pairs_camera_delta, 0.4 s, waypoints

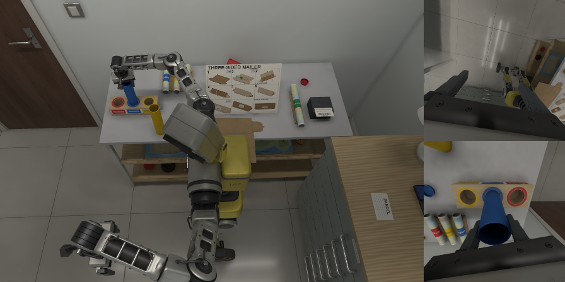R -462 -303 1662, -4 34 94, -97 23 -12, 53. L -297 331 911, 0 49 87, -3 -87 49, 110. Base. Camera 1508, 0 -49 -87

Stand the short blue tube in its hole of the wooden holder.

R: position x=+0 y=+0 z=+0 grip=+15 | L: position x=+1 y=+1 z=+0 | base forward=+0 left=+0 turn_left=+0.0
